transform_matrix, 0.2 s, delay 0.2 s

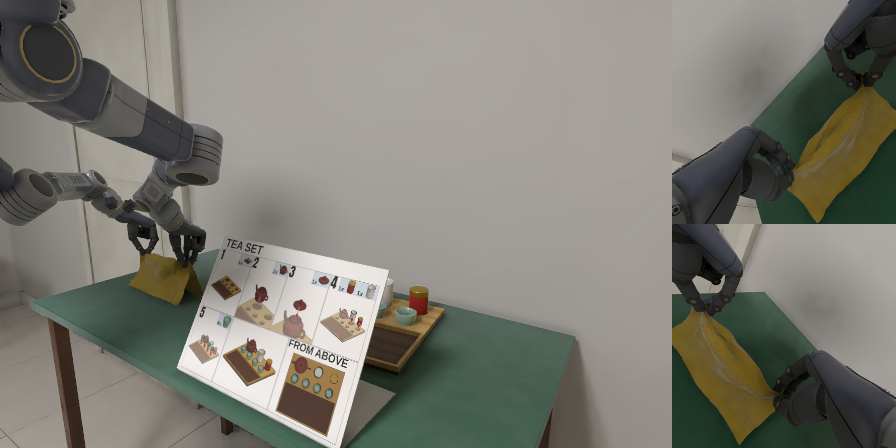R 605 55 108, 4 1 -100, 99 10 5, 0, tips 16 39 124, 24 52 125, 6 53 124, -10 43 56, -22 42 50. L 641 245 107, 4 -2 -100, -88 47 -4, 0, tips 16 -41 123, 23 -53 125, 6 -52 124, -10 -43 56, -22 -42 51. Base. Camera -260 -769 470, 89 39 -22, 41 -91 0
right matrix: -0.105 0.994 0.045 0.605 0.995 0.104 0.009 0.055 0.004 0.046 -0.999 0.108; gripper: 0.000; thumb: 0.016 0.039 0.124; index: 0.024 0.052 0.125; middle: 0.006 0.053 0.124; ring: -0.010 0.043 0.056; little: -0.022 0.042 0.050
left matrix: -0.467 -0.883 0.036 0.641 -0.884 0.467 -0.017 0.245 -0.001 -0.040 -0.999 0.107; gripper: 0.000; thumb: 0.016 -0.041 0.123; index: 0.023 -0.053 0.125; middle: 0.006 -0.052 0.124; ring: -0.010 -0.043 0.056; little: -0.022 -0.042 0.051
base: 0.000 0.000 0.000

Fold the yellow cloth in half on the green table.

right matrix: -0.106 0.979 0.173 0.622 0.994 0.105 0.018 0.049 -0.001 0.174 -0.985 0.164; thumb: 0.016 0.047 0.121; index: 0.023 0.047 0.123; middle: 0.006 0.049 0.122; little: -0.021 0.042 0.050
left matrix: -0.467 -0.871 0.151 0.658 -0.884 0.460 -0.084 0.244 0.004 -0.172 -0.985 0.163; thumb: 0.016 -0.049 0.120; index: 0.023 -0.048 0.123; middle: 0.006 -0.049 0.123; little: -0.021 -0.042 0.051
